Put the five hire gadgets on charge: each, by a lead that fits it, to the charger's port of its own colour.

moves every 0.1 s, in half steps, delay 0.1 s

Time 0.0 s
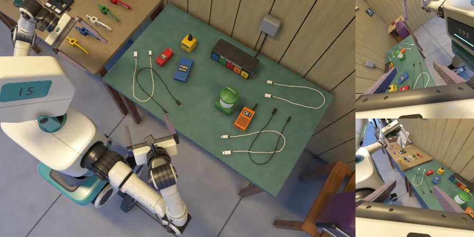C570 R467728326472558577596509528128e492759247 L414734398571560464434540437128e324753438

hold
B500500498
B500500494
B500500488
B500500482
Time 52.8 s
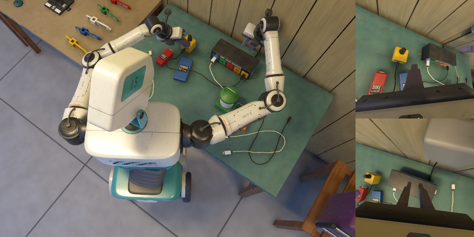C570 R580791443490596528589521460026e586749353 L507798454556581518582450472000e405755403

R589530450503492484500
R586538451503492484500
R582546452503492484500
R577554455503492486500
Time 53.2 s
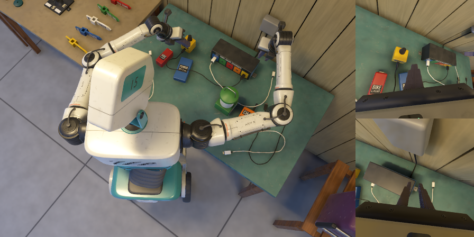C570 R600797431500596529593511465026e591750339 L507798454556581518582450472000e405755403

R570564462503492486500
R558568470505492489500
R538558478504494491500
R523540487
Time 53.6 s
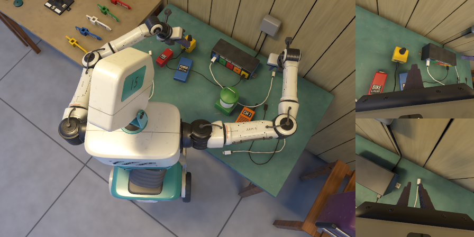C570 R615811422507594532596502472026e593750328 L507798454556581518582450472000e405755403

R510522494
hold
hold
hold
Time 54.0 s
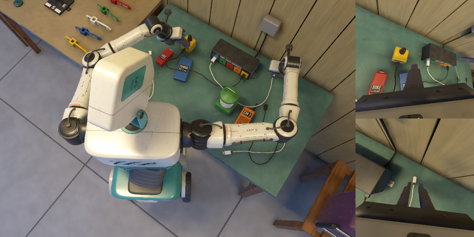C570 R618816420509594533596500473026e593750325 L507798454556581519582450472000e405755403

hold
hold
R500500502
R499500504
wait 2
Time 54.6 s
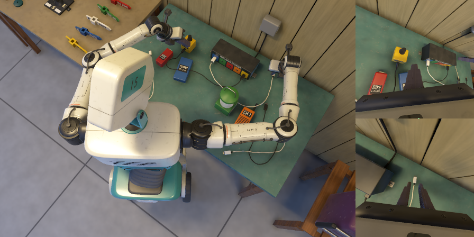C570 R618816421509594533596501473026e593750326 L507798454556581519582450472000e406755403

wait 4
R502508502
R503516507500498498500
R503528513
R504538517
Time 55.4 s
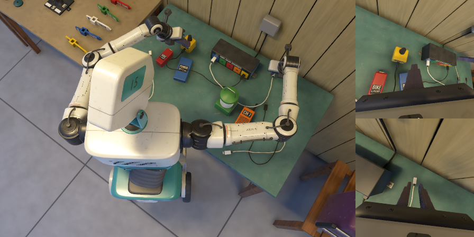C570 R618819422509594533596500474026e593751327 L507798454556581519582450472000e406755403

R504538517498498500500
R505530515
R502520511
R501512504
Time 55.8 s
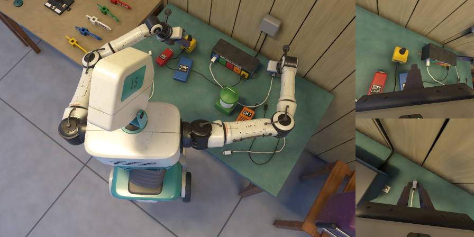C570 R619826425509594532597500475026e592753332 L507798454556581519582450472000e405755403

R502506502
hold
hold
R498500500500500500474
hold
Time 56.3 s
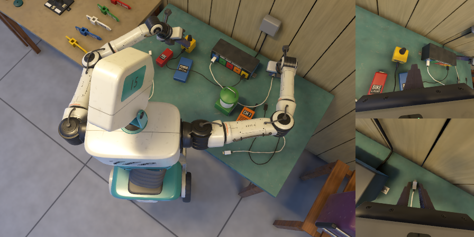C570 R619827426509594533597499475026e592754333 L507798454556581519582450472000e405755403

hold
hold
hold
hold
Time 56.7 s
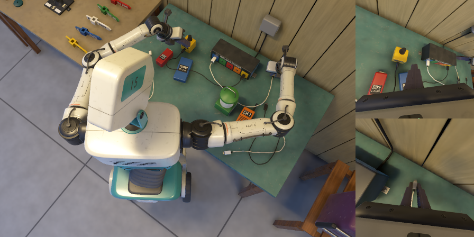C570 R619827426509594533597499475013e592754332 L507798454556581519582450472000e405755403

hold
hold
R499486496 L500516500
R498470489 L500536500
R494444489 L498558500
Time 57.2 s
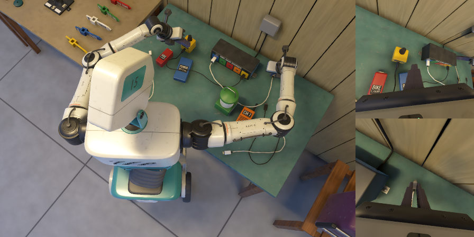C570 R619826426509594533597499475013e592753332 L507799454556581518582450472000e405756403

R487424493 L498570500
R472414504 L500560500
R456414515500502500500 L500544500
R436428523 L500522500
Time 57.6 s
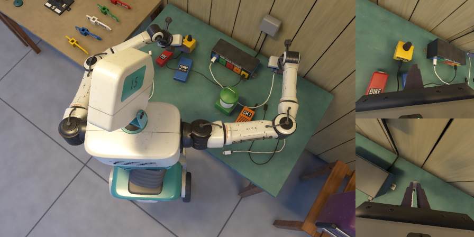C570 R616811424509594533597499474013e593751329 L507812454556581518582450472000e405763402

R420448530e498494528
R407468533500502502500e495494534 L500500500500500502500e500494500
R399484531 Le502496500
R398494527
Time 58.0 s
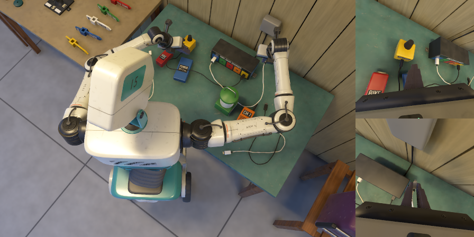C570 R599799431510594533596500473013e592749335 L507815454556581518582450472000e405763402

R394502524500502500500
R394504518
R393504511
R393502501500500502500
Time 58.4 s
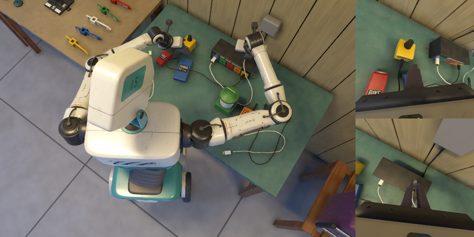C570 R575798436511594533596499471013e590750344 L507815454555581518582450472000e406763402

R393500493
R393500485500502502500
R394498477
R398496470
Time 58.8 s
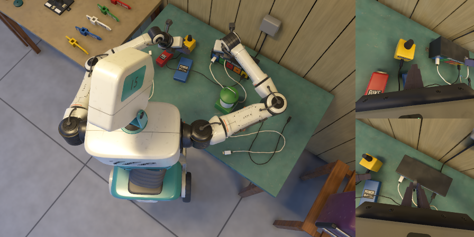C570 R551798435510594533596500471013e586751353 L507815454555581518582450472000e406763402

R399496464e476492544
R401496456498502500500e471494549
R404496450e466500552
R407500447500502502500e465496550
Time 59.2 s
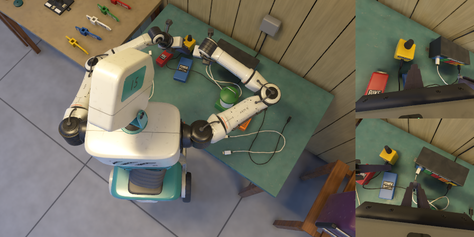C570 R529797427511594533595500470013e581751363 L507815454555581518582450472000e406764402

R408504445e458498552 Le500504498
R410510443e451492555 Le498494500
R412522446498502502500e447470554 Le498490502
R423542450e447474548
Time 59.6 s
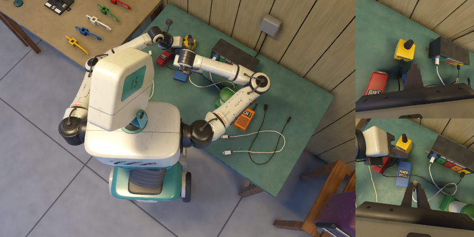C570 R508798415511594533595500469013e572750375 L507815454556581518582450472000e406763402

R433558459
R451578473500502502500
R468588487
R482572498
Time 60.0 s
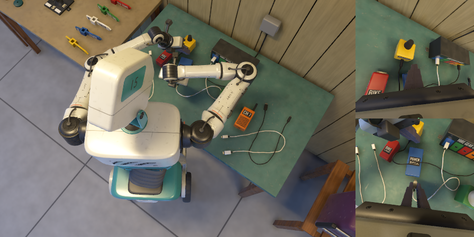C570 R493811407511594532595500467013e561751384 L507815454555581518582450472000e405763402

R493548503
R500524502
hold
hold
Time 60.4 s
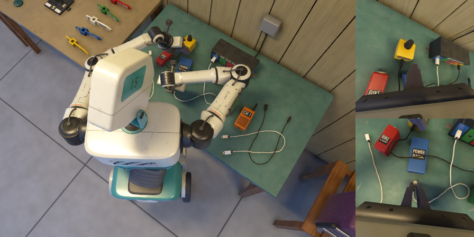C570 R491823407511594532594500467013e558757385 L507815454555581518582450472000e405763402

R500500500
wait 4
R501502504 L504506501
R502506509 L508514502
R504508517 L514528503
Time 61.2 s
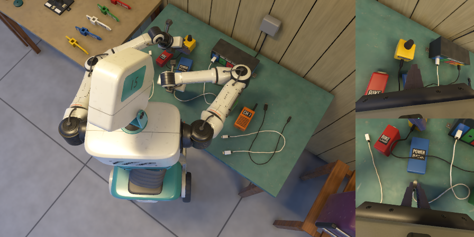C570 R491823407511594532595500467013e559758385 L507816454555581518582450472000e406763402

R505508522 L516536503502500498500
R505506524 L514534501
R505502524500500498500 L511530498
R506500520 L507518497
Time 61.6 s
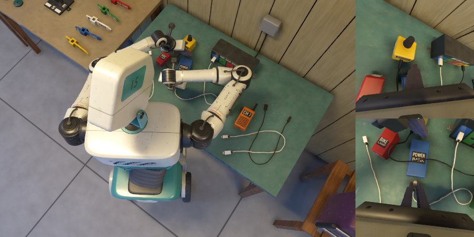C570 R492825411511594532594500467013e559758385 L510823454556581519582450471000e409766401

R506500518 L503510497
R507500522e502492498
R507500524504502501500
R511500527
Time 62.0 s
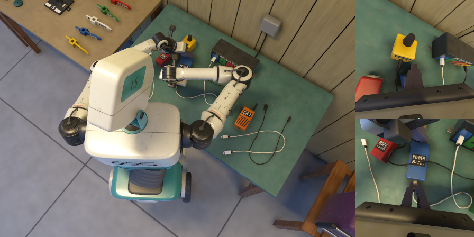C570 R493825414511594531595499468013e560757384 L511825454556580520582450471000e410767400

R512500529
R510500529
R511500527507502497500
R509500523 L501506488496502501500
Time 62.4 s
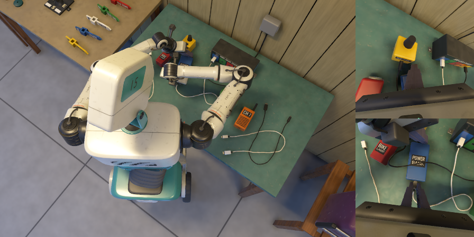C570 R493825417510595531595500467013e561757384 L511825455556580521582450471000e410767400

hold
hold
hold
R507500516
R504500509
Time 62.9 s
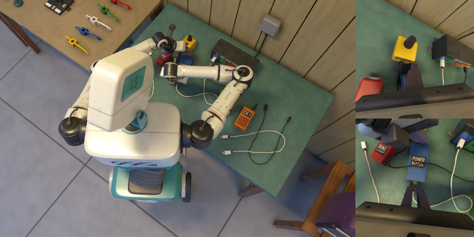C570 R493825417511595531595500468013e560757384 L511825455557580520582450471000e410767400

R502500498504502499500
R499500487
R496500483
R495500485
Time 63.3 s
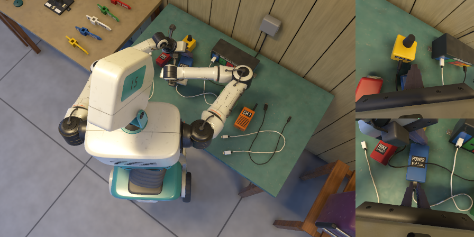C570 R493825415511594533594500467013e560757384 L511825454556580519582450471000e410767400

R496500489498500500500
hold
hold
hold
R498500500498500500512
